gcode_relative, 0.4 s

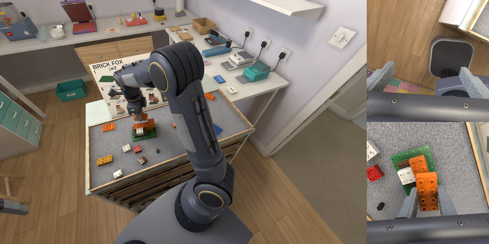R 515 -186 114, 0 0 -100, 78 -62 0, 30. L 328 291 234, 0 0 -100, 0 -100 0, 110. Base. Head -40 52. Camera 29 -48 660, 47 -40 -79, -65 -76 0

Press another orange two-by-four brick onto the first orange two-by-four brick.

T1 G91 G1 X1.4 Y19.0 Z-21.8 A-0.2 B0.1 C8.7 S0.2
